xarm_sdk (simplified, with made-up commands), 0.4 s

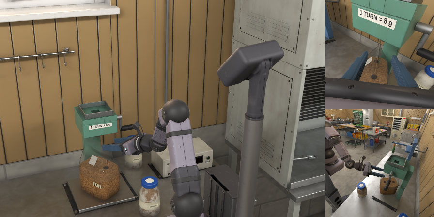R 141 -576 287, 47 -82 -33, -86 -51 2, 65. Camera 611 1053 1185, -37 -84 -40, -92 40 1
arm.set_servo_cartesian([141.2, -576.3, 287.2, 176.1, -70.8, -55.7])
arm.set_gripper_position(432)

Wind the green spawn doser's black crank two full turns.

arm.set_servo_cartesian([102.7, -567.1, 308.6, 154.4, -60.1, -29.1])
